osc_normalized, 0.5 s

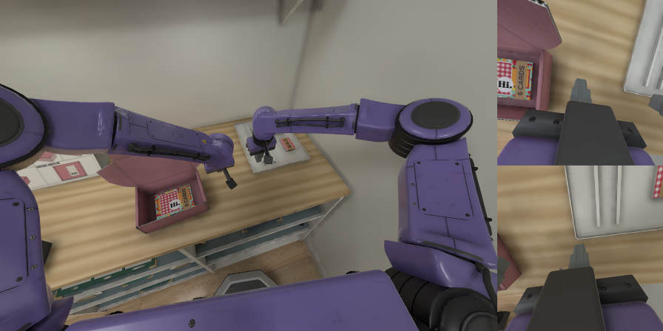R 556 -108 932, 17 4 -98, 22 -98 0, 0. L 525 49 933, 43 10 -90, 22 -98 -1, 0. Base. Head -8 52. Camera 124 -9 1448, 61 -9 -79, -14 -99 0

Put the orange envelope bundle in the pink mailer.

[0.504, -0.401, -0.061, 0.065, -0.284, -0.035, 0.99, 0.300, -0.453, -0.103, -0.002, -0.009, -0.037, 1.00, 0.000, 0.000, 0.000, 0.000, 0.000]
